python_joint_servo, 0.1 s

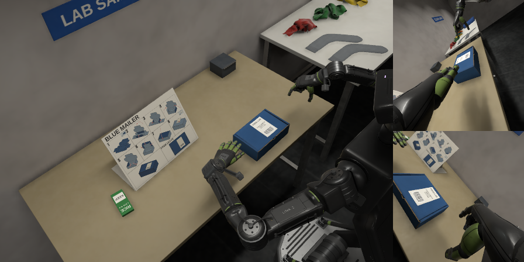R joints 52 57 -42 120 60 -74 27, 482 -206 1032, 9 4 -100, 91 41 9, 57, tips 15 -2 124, 15 96 126, 6 43 75, -10 40 66, -21 39 59. L joints 56 73 -63 96 124 -53 -62, 465 287 966, 10 -23 -97, -39 89 -25, 30, tips 56 -104 75, 27 -144 97, 4 -153 102, -17 -144 97, -40 -123 85. Torso joints 456. Base. Camera -123 899 2186, 52 -40 -76, -66 -75 -7
right.servo_j([0.907, 0.991, -0.739, 2.100, 1.041, -1.292, 0.478])
right.gripper.move(0.057)
right.move_thumb(0.015, -0.002, 0.124)
right.move_index(0.015, 0.096, 0.126)
right.move_middle(0.006, 0.043, 0.075)
right.move_ring(-0.010, 0.040, 0.066)
right.move_little(-0.021, 0.039, 0.059)
left.servo_j([0.976, 1.266, -1.103, 1.668, 2.163, -0.924, -1.090])
left.gripper.move(0.030)
left.move_thumb(0.056, -0.104, 0.075)
left.move_index(0.027, -0.144, 0.097)
left.move_middle(0.004, -0.153, 0.102)
left.move_ring(-0.017, -0.144, 0.097)
left.move_little(-0.040, -0.123, 0.085)
torso.move(0.456)
base.move(0.000, 0.000, 0.000)

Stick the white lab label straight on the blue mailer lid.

finish()
